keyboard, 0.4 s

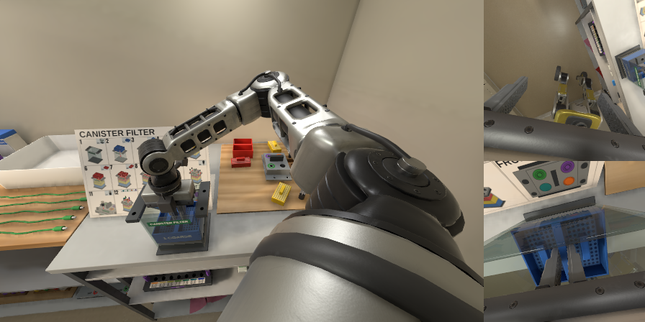R -179 408 268, -1 100 -1, 100 1 8, 11. L -365 87 -42, 0 100 0, 59 0 81, 110. Base. Head -54 38. Camera 504, 0 61 79, 100 0 0

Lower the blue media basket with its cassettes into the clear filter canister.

R> a1 f28 x4
